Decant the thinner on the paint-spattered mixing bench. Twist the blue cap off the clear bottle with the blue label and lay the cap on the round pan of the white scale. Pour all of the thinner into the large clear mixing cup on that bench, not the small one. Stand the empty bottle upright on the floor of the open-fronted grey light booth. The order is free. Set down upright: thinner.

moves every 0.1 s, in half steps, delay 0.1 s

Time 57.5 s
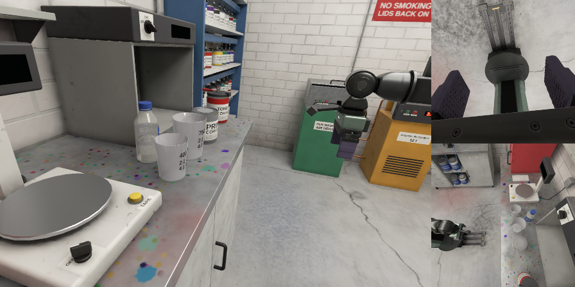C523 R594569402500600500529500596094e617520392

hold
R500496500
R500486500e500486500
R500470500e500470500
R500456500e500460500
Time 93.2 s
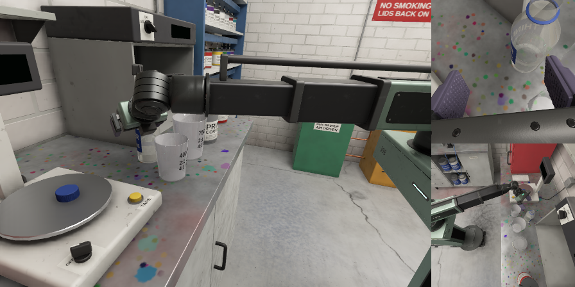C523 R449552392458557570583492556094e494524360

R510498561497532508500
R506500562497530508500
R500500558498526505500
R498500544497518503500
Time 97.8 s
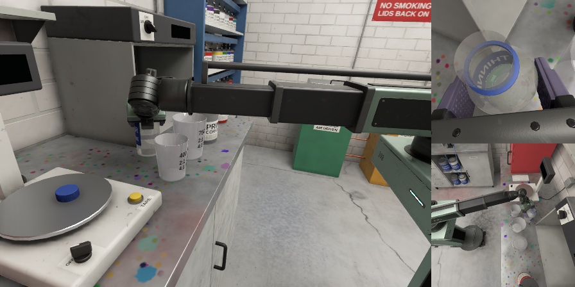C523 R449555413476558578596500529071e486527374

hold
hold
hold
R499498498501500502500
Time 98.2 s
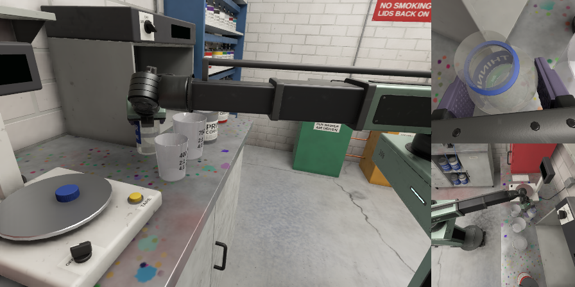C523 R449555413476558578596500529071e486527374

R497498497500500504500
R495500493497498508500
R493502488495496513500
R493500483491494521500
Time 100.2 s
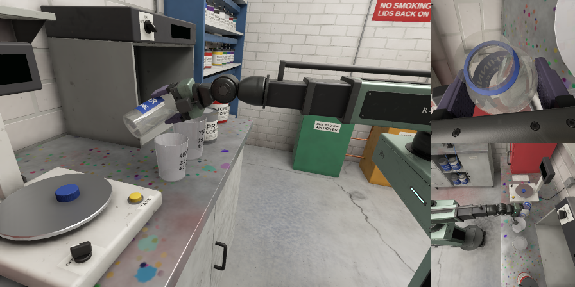C523 R462544406408535517537593508071e532527393

R509494501475498508500
R507496501479500506500
R507496501481500506500
R505496502483500505500
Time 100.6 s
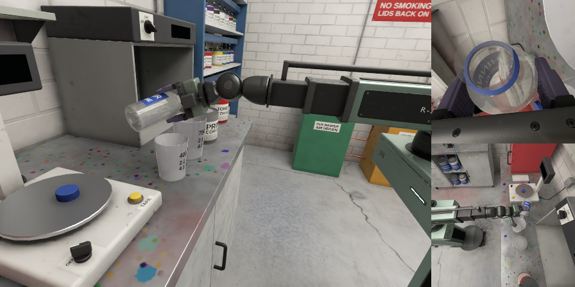C523 R464543407406533511532594491071e534527395

R505496502486500503500
R504498500488500503500
R504498498491500504500
R502498499494498502500
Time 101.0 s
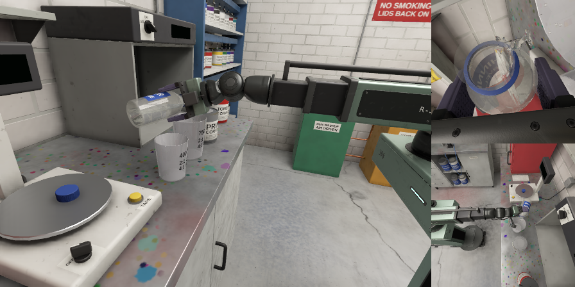C523 R465543407406532508531594483071e535527397

hold
R500496500498500501500
R500496500
hold
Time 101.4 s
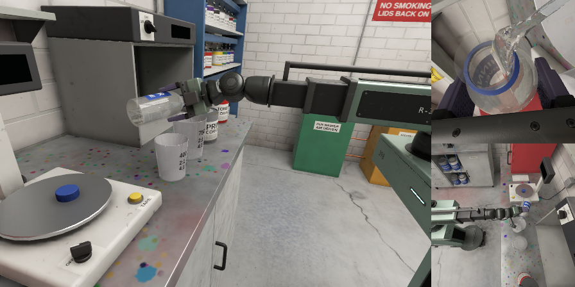C523 R465542407405531507530594482071e535527397

hold
hold
hold
hold
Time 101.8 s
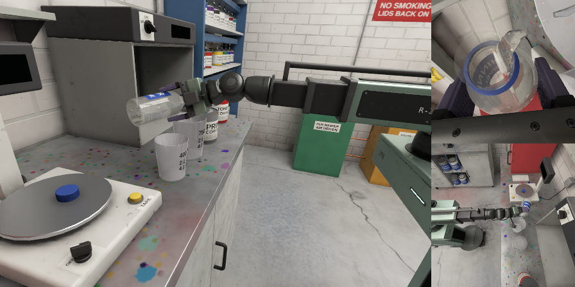C523 R465542407405531507530594482071e535527397

hold
hold
hold
hold
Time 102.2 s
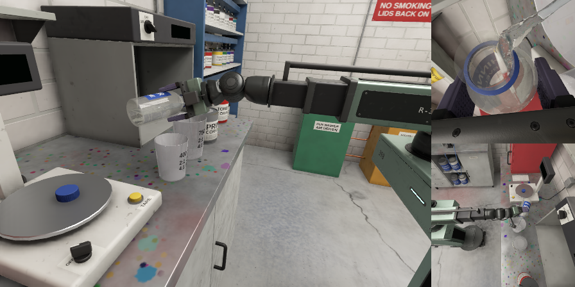C523 R465542407405531507530594482071e535527397

hold
hold
hold
hold
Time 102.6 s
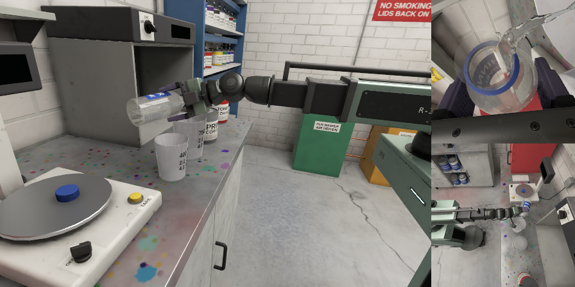C523 R465542407405531507530594482071e535527397

hold
hold
hold
hold
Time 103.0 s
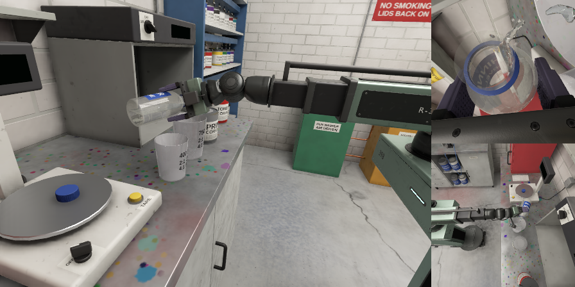C523 R465542407405531507530594482071e535527397

hold
hold
R502498499498500501500
R502498499496500502500
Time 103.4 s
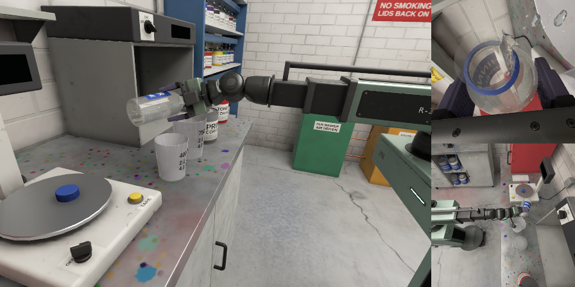C523 R465542407405531507530594481071e535527397

R503498501496500502500
R501496502494500500500
R502496499494500500500
R503498501494500502500
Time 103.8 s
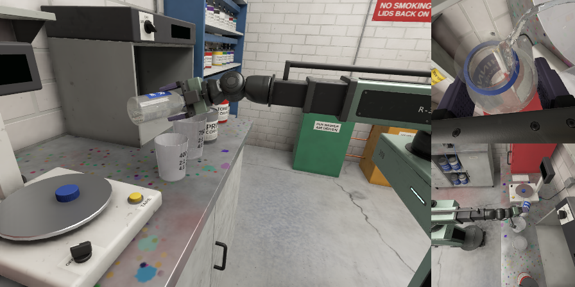C523 R465542407405531505530593478071e535527398

R503498501493500503500
R503496501493498503500
R503496501493498503500
R503496501492500501500
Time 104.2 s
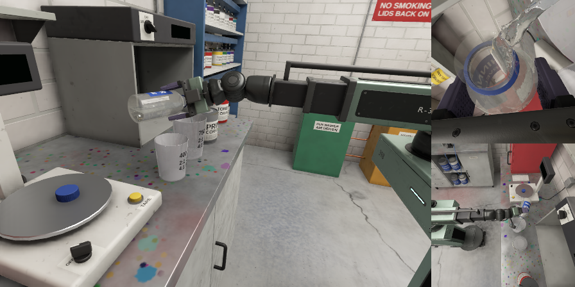C523 R466542407405530503528592474071e536527399

R503496501490500502500
R503494501490498502500
R503494501490498502500
R503494501489498505500
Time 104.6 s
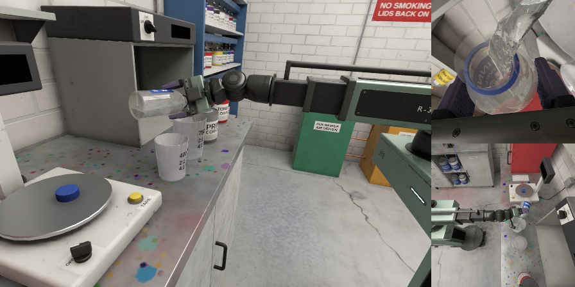C523 R466541408404529500527590467071e537527400

R503494501487498505500
R503492503486498503500
R505492502484498504500
R505490502484498504500
